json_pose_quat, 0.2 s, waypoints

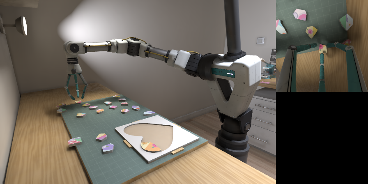R 714 -539 860, -1 1 -100, 80 -60 -1, 42, tips 0 -27 200, 24 14 199, -24 14 200. Base. Camera 794 505 1169, -40 -87 -28, -90 43 -3
{"arm": {"position": [0.714, -0.539, 0.860], "rotation": [0.006, -0.893, -0.449, 0.002], "gripper": 0.042, "thumb": [0.000, -0.027, 0.200], "index": [0.024, 0.014, 0.199], "middle": [-0.024, 0.014, 0.200]}, "base": [0.000, 0.000, 0.000]}

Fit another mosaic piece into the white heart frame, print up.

{"arm": {"position": [0.719, -0.555, 0.858], "rotation": [-0.001, -0.891, -0.455, 0.004], "index": [0.023, 0.014, 0.199]}}
